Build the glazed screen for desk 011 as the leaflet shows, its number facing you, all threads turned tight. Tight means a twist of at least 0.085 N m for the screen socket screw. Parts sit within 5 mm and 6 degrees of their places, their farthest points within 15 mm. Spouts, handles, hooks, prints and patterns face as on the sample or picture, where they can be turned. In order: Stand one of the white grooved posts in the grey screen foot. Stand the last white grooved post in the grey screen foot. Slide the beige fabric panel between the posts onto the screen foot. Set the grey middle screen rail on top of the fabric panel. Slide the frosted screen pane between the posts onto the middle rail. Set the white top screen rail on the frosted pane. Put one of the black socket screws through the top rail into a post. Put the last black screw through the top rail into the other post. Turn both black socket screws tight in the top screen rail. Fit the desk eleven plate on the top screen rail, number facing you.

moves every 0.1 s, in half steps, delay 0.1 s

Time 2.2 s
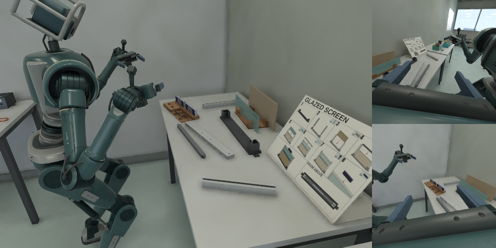C525 R462568476518515597596476486110e406618412 L430565590553513416415515449110e352611617

B530470441
B533467435
B535465431
B537463427
B538461424
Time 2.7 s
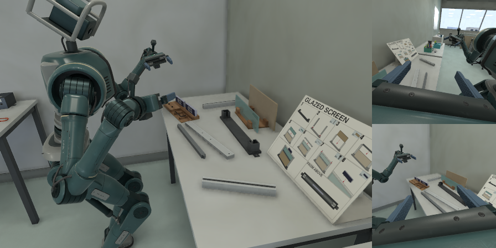C525 R474568449537515592591476467110e406618396 L465565567535513407407515467110e400611608

B539459422
B539458421
B540458420
B540459420
B539460421
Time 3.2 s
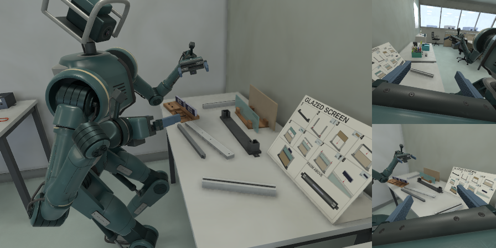C525 R481568402564515575576476440110e400618375 L510565517503513401401515499110e456611580

B538460422
L498498501 B537461425
B536464429
B534466433
B532468438
